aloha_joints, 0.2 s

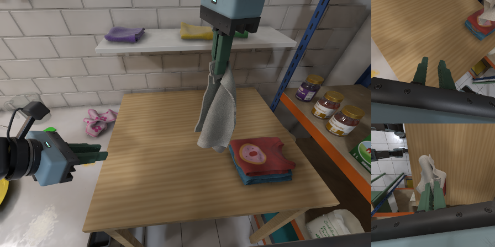R joints 138 25 -90 88 -63 103 -36, 447 -100 1250, 1 0 -100, 98 22 1, 5. L joints 132 73 -116 143 66 -41 35, 396 182 1069, 51 -53 -68, -72 -69 -1, 22. Torso joints 471. Base. Head -6 45. Camera 145 -5 1394, 71 -7 -70, -10 -100 0
[2.301, 1.277, -2.030, 2.504, 1.147, -0.711, 0.615, 0.20, 2.416, 0.431, -1.565, 1.535, -1.092, 1.804, -0.632, 0.04, 0.471, 0.000, 0.000, 0.000, -0.097, 0.780]

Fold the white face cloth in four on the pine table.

[2.300, 1.270, -2.030, 2.498, 1.149, -0.709, 0.616, 0.20, 2.412, 0.430, -1.566, 1.528, -1.094, 1.806, -0.642, 0.00, 0.471, 0.037, -0.015, -0.003, -0.099, 0.780]
